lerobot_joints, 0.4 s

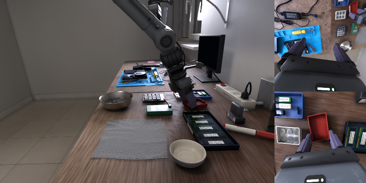R joints 40 34 -81 47 -23 -9 -104, 552 -338 22, 39 10 -92, 24 -97 0, 59. L joints 96 11 -117 97 -55 -1 -21, 454 -4 318, 7 -13 -99, -29 -95 10, 94. Torso joints 612. Camera 361 -961 296, -4 94 -33, 100 2 -5
{"right_j1.pos": 40.3, "right_j2.pos": 33.7, "right_j3.pos": -81.3, "right_j4.pos": 46.6, "right_j5.pos": -23.0, "right_j6.pos": -8.9, "right_j7.pos": -104.5, "right_grip.pos": 63, "left_j1.pos": 96.4, "left_j2.pos": 10.8, "left_j3.pos": -117.4, "left_j4.pos": 97.4, "left_j5.pos": -55.4, "left_j6.pos": -0.6, "left_j7.pos": -20.6, "left_grip.pos": 100, "t1.pos": 611.6}

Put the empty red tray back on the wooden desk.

{"right_j1.pos": 40.3, "right_j2.pos": 34.0, "right_j3.pos": -81.2, "right_j4.pos": 47.1, "right_j5.pos": -23.0, "right_j6.pos": -9.1, "right_j7.pos": -104.4, "right_grip.pos": 87, "left_j1.pos": 96.4, "left_j2.pos": 10.8, "left_j3.pos": -117.4, "left_j4.pos": 97.3, "left_j5.pos": -55.4, "left_j6.pos": -0.6, "left_j7.pos": -20.6, "left_grip.pos": 100, "t1.pos": 611.6}
